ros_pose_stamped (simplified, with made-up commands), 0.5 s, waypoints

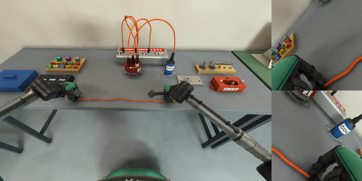R 472 -157 16, 3 -12 -99, 100 -1 3, 12, tips 15 30 124, 24 55 126, 6 59 126, -10 40 66, -22 39 60. L 471 347 16, 4 13 -99, -100 -1 -4, 12, tips 14 -31 125, 24 -55 126, 6 -61 125, -10 -40 66, -21 -39 59. Base. Camera 108 2 499, 66 2 -75, 3 -100 0
right_pose: {position: {x: 0.4721, y: -0.1568, z: 0.0159}, orientation: {x: 0.709, y: 0.703, z: -0.032, w: 0.056}}
right_gripper: {position: 0.0121}
right_thumb: {thumb_x: 0.0147, thumb_y: 0.0300, thumb_z: 0.1244}
right_index: {index_x: 0.0243, index_y: 0.0547, index_z: 0.1257}
right_middle: {middle_x: 0.0062, middle_y: 0.0595, middle_z: 0.1256}
right_ring: {ring_x: -0.0096, ring_y: 0.0404, ring_z: 0.0655}
right_little: {little_x: -0.0215, little_y: 0.0392, little_z: 0.0597}
left_pose: {position: {x: 0.4707, y: 0.3469, z: 0.0162}, orientation: {x: -0.710, y: 0.701, z: 0.033, w: 0.059}}
left_gripper: {position: 0.0121}
left_thumb: {thumb_x: 0.0143, thumb_y: -0.0309, thumb_z: 0.1249}
left_index: {index_x: 0.0244, index_y: -0.0554, index_z: 0.1259}
left_middle: {middle_x: 0.0064, middle_y: -0.0606, middle_z: 0.1252}
left_ring: {ring_x: -0.0097, ring_y: -0.0399, ring_z: 0.0659}
left_little: {little_x: -0.0209, little_y: -0.0394, little_z: 0.0594}
base: {forward: 0.0000, left: 0.0000, turn_left: 0.000}

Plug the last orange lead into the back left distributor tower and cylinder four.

right_pose: {position: {x: 0.4723, y: -0.1572, z: 0.0128}, orientation: {x: 0.709, y: 0.702, z: -0.033, w: 0.056}}
right_gripper: {position: 0.0000}
right_thumb: {thumb_x: 0.0174, thumb_y: 0.0587, thumb_z: 0.1136}
right_index: {index_x: 0.0214, index_y: 0.0425, index_z: 0.1201}
right_middle: {middle_x: 0.0053, middle_y: 0.0463, middle_z: 0.1195}
right_ring: {ring_x: -0.0095, ring_y: 0.0404, ring_z: 0.0612}
right_little: {little_x: -0.0204, little_y: 0.0402, little_z: 0.0555}
left_pose: {position: {x: 0.4711, y: 0.3473, z: 0.0136}, orientation: {x: -0.711, y: 0.700, z: 0.033, w: 0.059}}
left_gripper: {position: 0.0000}
left_thumb: {thumb_x: 0.0181, thumb_y: -0.0600, thumb_z: 0.1135}
left_index: {index_x: 0.0207, index_y: -0.0439, index_z: 0.1203}
left_middle: {middle_x: 0.0052, middle_y: -0.0474, middle_z: 0.1199}
left_ring: {ring_x: -0.0097, ring_y: -0.0404, ring_z: 0.0612}
left_little: {little_x: -0.0210, little_y: -0.0395, little_z: 0.0559}
base: {forward: -0.0002, left: 0.0000, turn_left: 0.000}
